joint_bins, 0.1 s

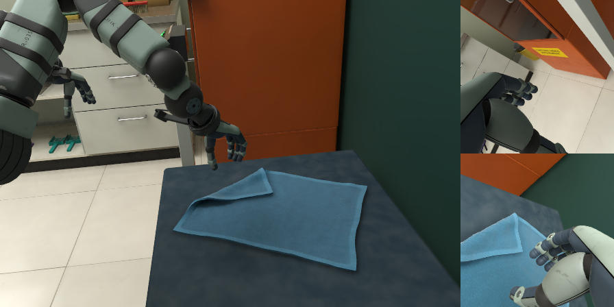R joints 138 4 -65 123 -49 10 -12, 393 -474 157, 0 0 -100, 91 -41 0, 41, tips 13 12 105, 18 65 106, 3 66 105, -10 66 102. L joints 137 -5 69 101 66 -6 15, 465 -59 227, 0 0 -100, -100 0 0, 81, tips 13 10 103, 18 -89 104, 3 -89 105, -11 -90 102. Torso joints 517. Camera -308 -758 581, 82 31 -48, 32 -94 -7

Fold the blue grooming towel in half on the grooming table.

116 126 133 116 137 131 153 101 129 140 126 128 121 127 128 124 127 128 125 128 128 128 128 128 128 128 128 255 128 128 128 128 128 128 128 128 128 128 128 128 127
